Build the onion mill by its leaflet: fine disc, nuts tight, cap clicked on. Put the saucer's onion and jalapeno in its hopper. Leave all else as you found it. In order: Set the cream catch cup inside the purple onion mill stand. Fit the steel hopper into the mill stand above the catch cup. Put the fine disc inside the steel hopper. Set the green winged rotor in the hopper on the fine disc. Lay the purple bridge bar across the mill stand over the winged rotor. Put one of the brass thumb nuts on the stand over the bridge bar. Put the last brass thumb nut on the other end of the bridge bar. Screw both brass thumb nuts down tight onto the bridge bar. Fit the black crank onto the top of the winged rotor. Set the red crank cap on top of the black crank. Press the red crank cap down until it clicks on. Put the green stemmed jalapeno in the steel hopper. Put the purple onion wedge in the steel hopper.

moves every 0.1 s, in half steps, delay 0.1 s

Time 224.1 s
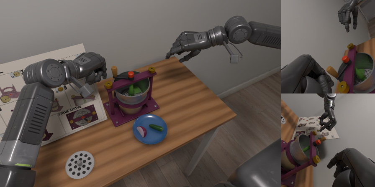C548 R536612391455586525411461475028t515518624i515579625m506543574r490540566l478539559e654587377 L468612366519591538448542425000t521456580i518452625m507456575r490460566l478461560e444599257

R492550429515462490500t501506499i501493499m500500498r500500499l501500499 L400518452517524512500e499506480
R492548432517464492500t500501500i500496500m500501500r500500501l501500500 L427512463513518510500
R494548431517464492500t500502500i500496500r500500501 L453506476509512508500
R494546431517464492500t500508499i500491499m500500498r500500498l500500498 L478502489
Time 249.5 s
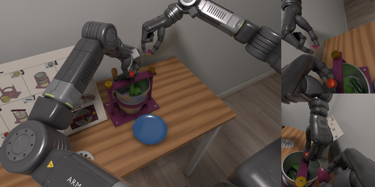C548 R510607400481593470405475482008t515530624i515562625m507544563r490543556l478542551e606586383 L493616377500600500442500418013t515468624i524438626m507440625r490457556l478459551e452589289

hold
hold
L503498498502500503500
L503498498504500505500
L503498498505500506500
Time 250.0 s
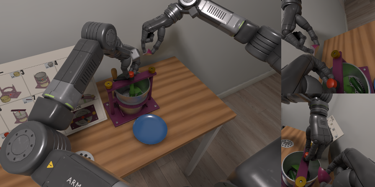C548 R510607400481593470405475482008t515530624i515562625m507544563r490543556l478542551e606586383 L493616377500600500442500418013t515468624i524438626m507441625r490457556l478459551e452589289

L503496498505500503500
L503494498
L502490499
L502490499
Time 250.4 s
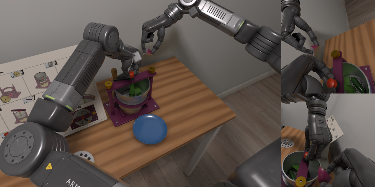C548 R510607400481593470405475482008t515530624i515562625m507544563r490543556l478542551e606586383 L493616377497600503442501418013t515468624i524438625m507440625r490457556l478459551e452589288

L502492499
hold
hold
L502500499
L502502499
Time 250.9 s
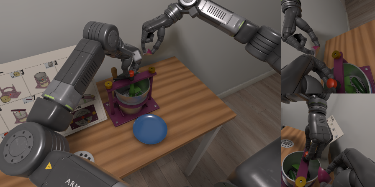C548 R510607400481593470405475482008t515530624i515562625m507544563r490543556l478542551e606586383 L493615377497600503442501418013t515468624i524438625m507441625r490457556l478459551e452588288

L502504499
L502504499t501489497i499507498m499505498
Lt500496499i500502499m500502499
L500498497500502500500t500501500i500499500m500499500
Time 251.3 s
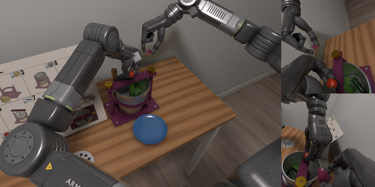C548 R510607400481593470405475482008t515530624i515562625m507544563r490543556l478542551e606586383 L493616378497600503442501418013t515468624i524438626m506440625r490457556l478459551e452589288

Lt500501500i500499500
L502498499498502501500t500501500i500498500m500498500
L502498499500502500500t500502500i500497500m500498500
L503494498t500505500i500494500m500492500r500501501l500501501
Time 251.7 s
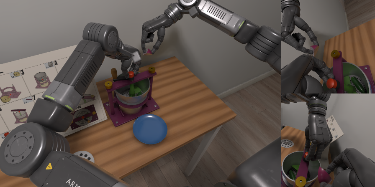C548 R510607400481593470405475482008t515530624i515562625m507544563r490543556l478542551e606586383 L493616377497600503441501419018t515470624i524436626m506438625r490457556l478459551e452589288

L502480499t500506500i500494500m500492500r500500503l501502503
L500462497r500501504l501502505
L499440496501498502500i500499500r500503505
R500498497 L496430488503496500500r500502505
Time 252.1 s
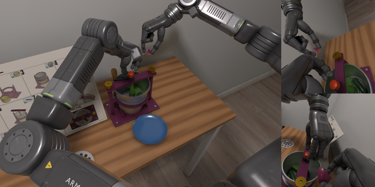C548 R510607400481593470405475482008t515530624i515562625m507544563r490543556l478542551e606586383 L493612377497600503441501420031t515476624i524430626m506430625r490458560l479461555e452588289

R492502493 L480438472510498497500r500501505l500500502
R480506488 L460460450519500495500r500500502e465500431
R459512481496500498500 L439478426528502493500r500500502l500500502
R442516472 L424486407534502491500
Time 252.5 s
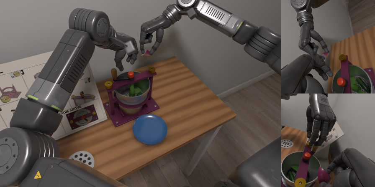C548 R508608399481593470405474482008t515530624i515562625m507544563r490543556l478542551e605586383 L488602372499599512442509419031t515476624i524430626m506430626r490460565l479461558e449584283

R434518468495500497500 L417488400537502488500l500500502
R435520470 L419490398537502488500
R450516479498502497500 L425490406535502490500
R468510485 L434492417531502491500
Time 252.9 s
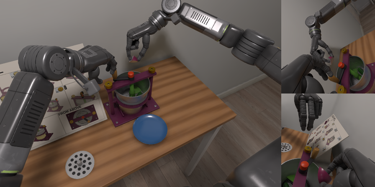C548 R495612394483593467404476483008t515530624i515562625m507544563r490543556l478542551e594587380 L473600354506593536442532425031t515476624i524430626m506430626r490460566l478461560e442590254

R487504493t501507499 L451494439523502494500
L469494461515502496500
L485496481507500499500
hold
